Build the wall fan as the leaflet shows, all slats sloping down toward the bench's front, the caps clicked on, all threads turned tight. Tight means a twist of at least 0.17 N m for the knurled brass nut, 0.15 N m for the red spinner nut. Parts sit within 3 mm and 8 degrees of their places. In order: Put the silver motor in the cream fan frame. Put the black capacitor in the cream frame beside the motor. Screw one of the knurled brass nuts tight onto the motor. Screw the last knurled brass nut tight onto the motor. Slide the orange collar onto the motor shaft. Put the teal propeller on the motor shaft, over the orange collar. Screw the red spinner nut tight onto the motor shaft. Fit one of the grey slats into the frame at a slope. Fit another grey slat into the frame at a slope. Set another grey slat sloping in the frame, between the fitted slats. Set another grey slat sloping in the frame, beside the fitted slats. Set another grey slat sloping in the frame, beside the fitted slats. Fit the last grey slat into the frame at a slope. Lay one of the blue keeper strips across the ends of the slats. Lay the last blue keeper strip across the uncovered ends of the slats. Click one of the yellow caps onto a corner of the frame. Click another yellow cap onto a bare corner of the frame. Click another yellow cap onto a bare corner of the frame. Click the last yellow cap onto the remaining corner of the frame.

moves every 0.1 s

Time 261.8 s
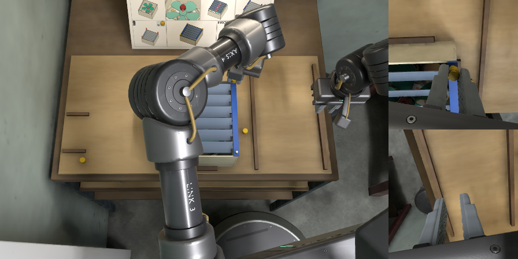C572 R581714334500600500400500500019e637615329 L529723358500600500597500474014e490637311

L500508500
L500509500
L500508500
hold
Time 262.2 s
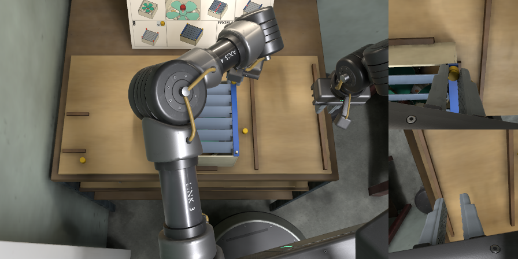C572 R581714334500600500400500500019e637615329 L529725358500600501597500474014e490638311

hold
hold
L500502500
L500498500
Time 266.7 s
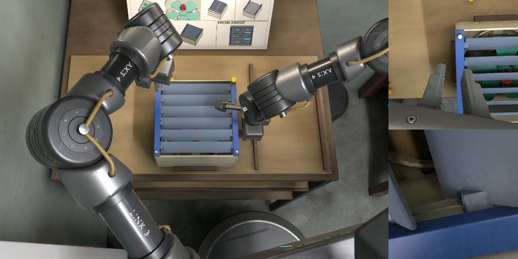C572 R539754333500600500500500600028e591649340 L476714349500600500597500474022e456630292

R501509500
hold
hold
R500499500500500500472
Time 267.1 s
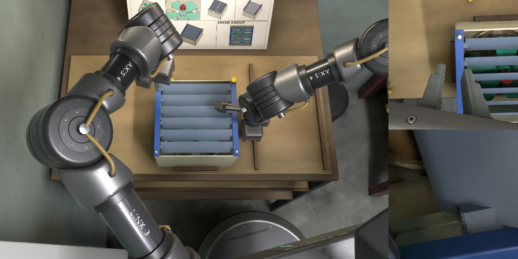C572 R539756333500600500500500600028e591651340 L476714349500600500597500474022e456630292

R500500500
R500500500
hold
hold
hold
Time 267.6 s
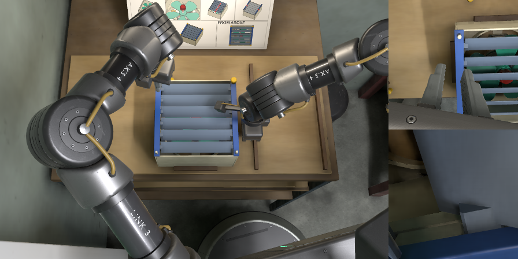C572 R539756333500600500500500600014e590651340 L476714349500600500597500474022e456630292

R500491500
R500480500500502500500
R500465500500512500500
R500455499500522500500
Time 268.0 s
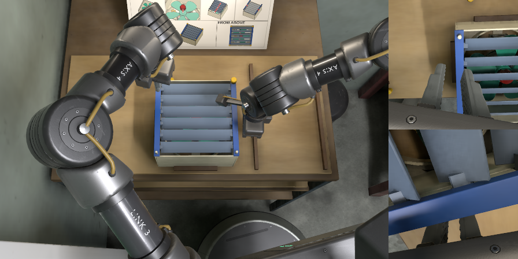C572 R539746333500600500511500599014e592646339 L476714349500600500597500474022e456630292

R500450498500530500500e511469491
R498451495500535500500
R495456488500536500500
R491463481500536499500
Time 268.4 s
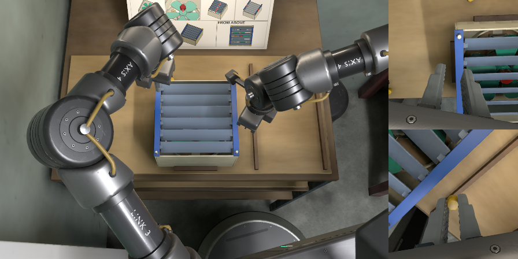C572 R538726330499600500556500583014e596635336 L476714349500600500597500474022e456630292

R487471472500537499500
R484477466500537500500
R482482462500536500500
R483485463499534500500
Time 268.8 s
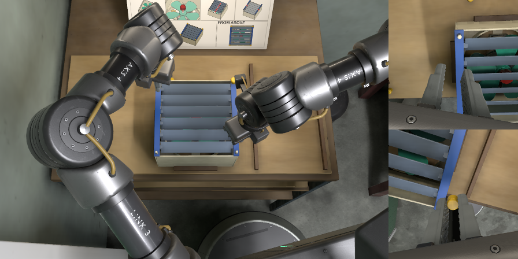C572 R532717316500600501589500545014e591631331 L476714349500600500597500474022e456630292

R487493472499525500500e484497489
R492501483500515500500e489496491
R497503493500507500500e495497495
hold
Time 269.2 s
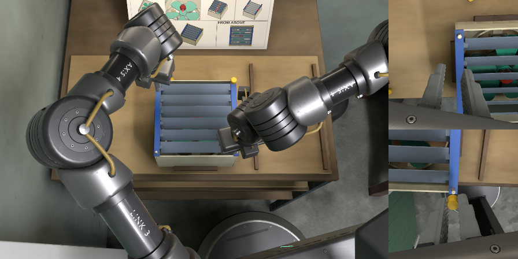C572 R529717310500600500597500526014e586630327 L476714349500600500597500474022e456630292

hold
hold
hold
R500506499
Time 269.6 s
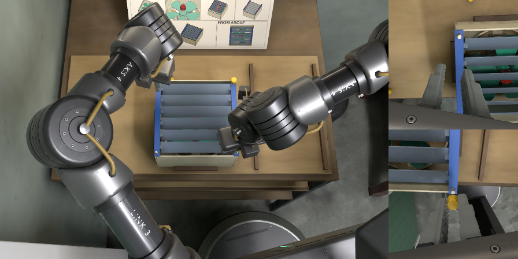C572 R529717310500600500597500526014e586630327 L476714349500600500597500474022e456630292

R500511499
R501514500
R501513500
R500510500
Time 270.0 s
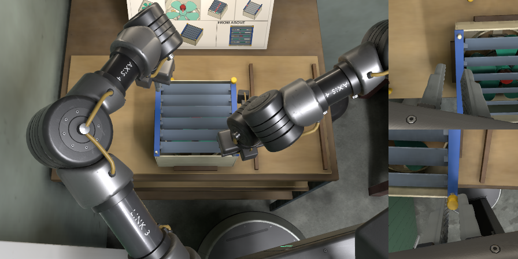C572 R529722310500600500597500526014e585633328 L476714349500600500597500474022e456630292

R500508499
R500507500
R500508500
R500508500
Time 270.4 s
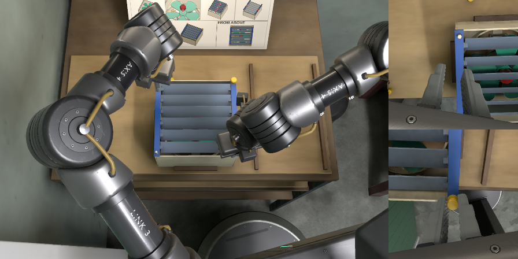C572 R529725310500600500597500526014e584635329 L476714349500600500597500474022e456630292

R500508500
hold
R500507500
hold
hold
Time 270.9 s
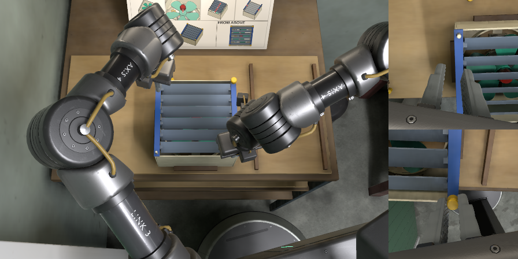C572 R529725310500600500597500526014e584635329 L476714349499600500597501474022e456630292

hold
R500502500
R500499500
R500498500
hold
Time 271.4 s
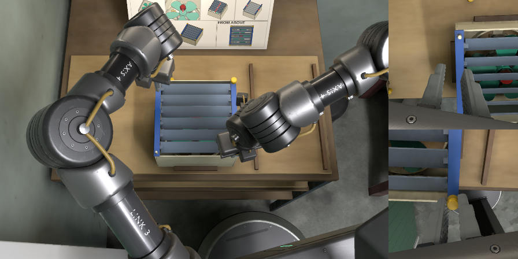C572 R529725310500600500597500526014e584635329 L476714349500600500597500474022e456630292

hold
R500498500500500500510
R500498500500500500508
hold
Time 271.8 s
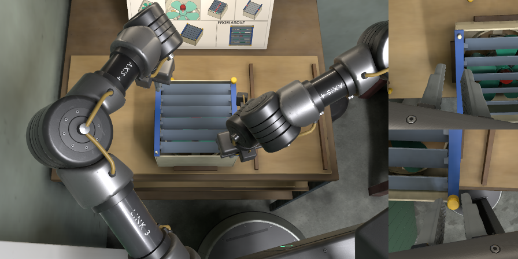C572 R529725310500600500597500526022e584635329 L476714349500600500597500474022e456630292

hold
hold
hold
R502491500 L504504509500498500506
R505480500 L508508519500496500500
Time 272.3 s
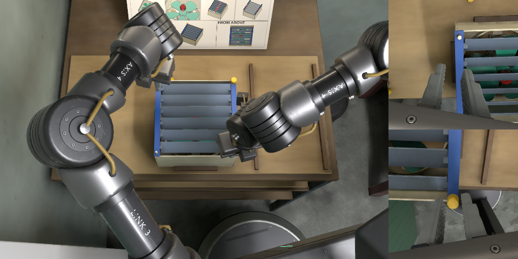C572 R529724310500600500597500526022e585634329 L476714350500600500597500475027e457630293

R517472503 L514515531500493500500
R531470506 L518521540500491500500
R542474508e543479508 L519530542500490500500
R549480509e548482509 L517537537500489500500
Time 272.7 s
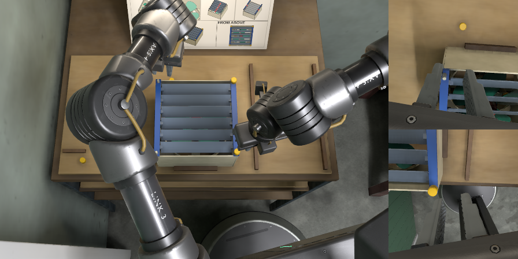C572 R539712312500600500597500526022e597626331 L483723365500600499599500486028e469639305

R551484509 L511544526501490500500
R551485508 L507547516501491500500
R550484508e554485500 L502539508501494501500
R550484508e555480492 L501527503501496500500
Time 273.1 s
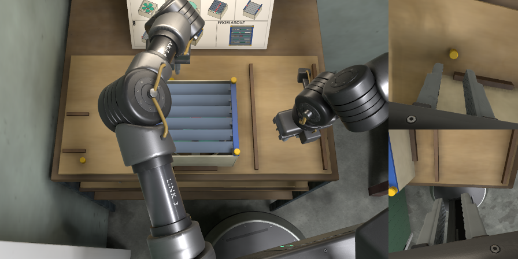C572 R560706316499600500597501526022e618621334 L486740373500600499600500499028e476653313

R550485507e554484491 L500513500
R547486506 L500504499500499500500
R536489506
R524493505
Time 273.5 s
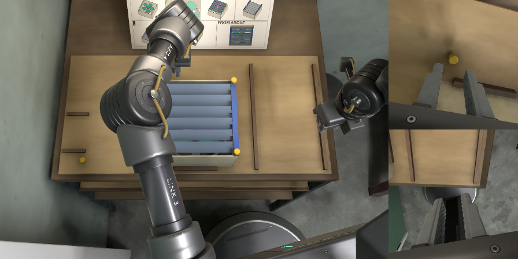C572 R579700318499600500597501526022e639617331 L486743373500600500600500500028e475655314

R511496503
hold
hold
hold
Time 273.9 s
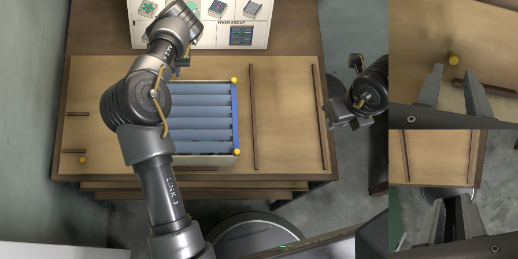C572 R581699319500600500597500526022e642616330 L486744373500600500600500500028e475655314

hold
R501501500 L501508500
L501517500
L500523500e497519503
